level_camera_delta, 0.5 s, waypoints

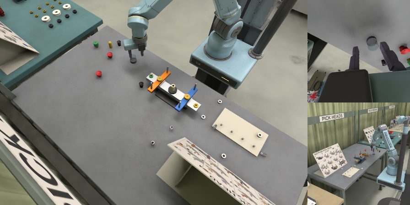R -58 696 688, 0 100 1, -97 1 -25, 46. Base. Camera 775, 1 86 50, 100 -1 0

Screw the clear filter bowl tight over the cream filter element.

R475516527500486500500 B500500500
